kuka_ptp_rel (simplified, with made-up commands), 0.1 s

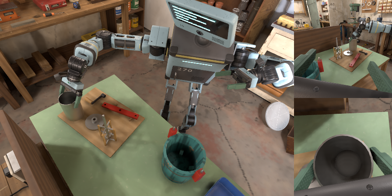R joints 94 91 -57 92 -105 67 27, 507 -657 980, 51 -23 -83, -41 -91 0, 110. L joints 144 72 -94 138 -46 14 -40, 396 92 1193, 29 -95 -9, -93 -26 -27, 110. Torso joints 378. Base. Camera 1028 -171 1714, -65 -8 -75, -18 98 5

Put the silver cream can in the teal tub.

R: GRIP(70.0)
